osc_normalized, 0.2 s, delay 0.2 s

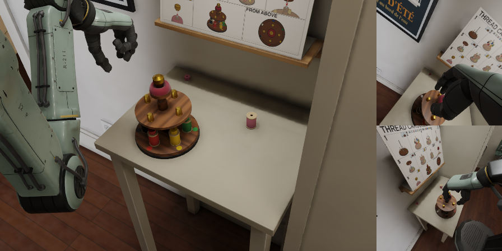R 404 266 274, 1 0 -100, 98 20 1, 36, tips 19 29 149, 31 84 150, 8 84 150, -13 49 80. Camera 41 -454 800, 44 56 -70, 74 -67 -8

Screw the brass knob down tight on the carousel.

[-0.035, 0.029, 0.021, 0.000, 0.000, 0.000, 0.37, 0.000, 0.000, 0.000, 0.000, 0.000, 0.000, 0.000, 0.000, 0.000, 0.000, 0.000, 0.000]
